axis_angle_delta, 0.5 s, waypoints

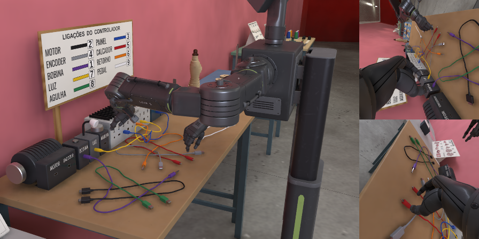R 320 39 55, 25 -9 -96, 39 92 2, 18, tips 12 18 105, 13 60 105, 6 37 62, -9 34 55, -18 33 49. L 450 369 238, 57 -4 -82, 8 100 0, 17, tips 13 -18 104, 13 -60 105, 6 -36 62, -8 -34 56, -18 -33 50. Base. Camera -156 1332 652, 36 -87 -33, -92 -39 2

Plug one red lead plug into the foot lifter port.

right position: 0.5 -0.3 -2.7; rotation: 0.06 0.06 1.00 2.6; thumb: 0.0 0.0 0.0; index: 0.0 0.0 0.0; middle: 0.0 0.0 0.0; little: 0.0 0.0 0.0
left position: 0.0 -0.2 0.1; gripper: 1.7; thumb: 0.0 0.0 0.0; index: 0.0 0.0 0.0; middle: 0.0 0.0 0.0; ring: 0.0 0.0 0.0; little: 0.0 -0.1 0.0
base: 0.0 0.0 0.0
